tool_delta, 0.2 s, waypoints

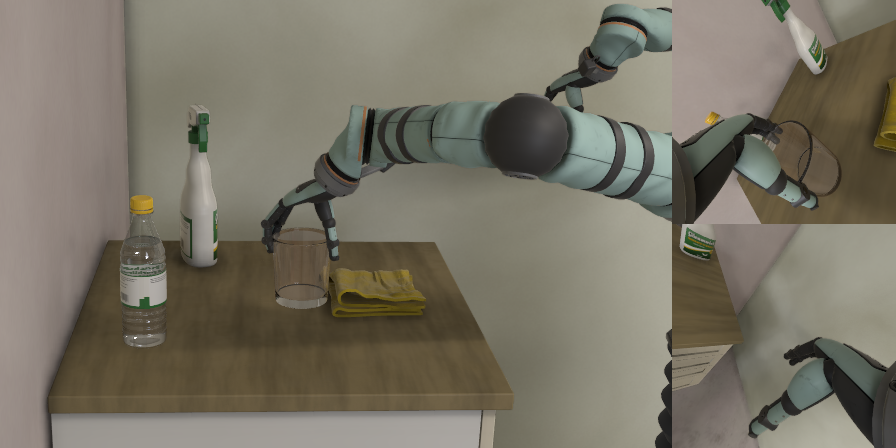R 394 382 1764, 0 100 0, -59 0 81, 81, tips 13 -10 103, 18 89 104, 3 90 105. L -31 489 1415, 0 100 0, 92 0 -40, 81, tips 13 8 104, 18 -93 103, 3 -84 105. Camera 627, 1 30 95, 100 -3 0

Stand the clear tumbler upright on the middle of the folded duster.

R500500500500500500500 L545509499500500500488t501476503i499522505m500504500
